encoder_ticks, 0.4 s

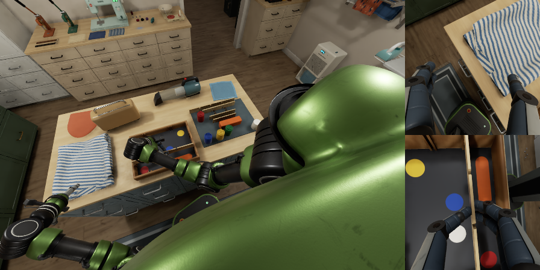R joints -37 14 90 141 95 35, 479 -38 78, -21 -36 -91, -96 25 12, 0, tips 0 -8 144, 12 9 146, -12 7 146. L joints 38 -6 124 40 -88 89, 467 434 157, 40 31 -86, 63 -77 1, 126, tips 0 75 145, 12 -74 147, -12 -74 147. Torso joints 730. Base. Head -34 60. Camera 90 -37 845, 41 -28 -87, -56 -83 0
1627,2208,3073,3649,3132,2446,0,0,-8,144,12,9,146,-12,7,146,2484,1981,3460,2503,1052,3065,126,0,75,145,12,-74,147,-12,-74,147,730,0,0,2048,1660,2733

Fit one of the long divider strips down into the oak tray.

1626,2211,3050,3648,3123,2454,0,0,17,129,12,-12,135,-12,-12,135,2484,1981,3459,2503,1053,3065,126,0,75,145,12,-74,147,-12,-74,147,730,0,0,2048,1661,2733
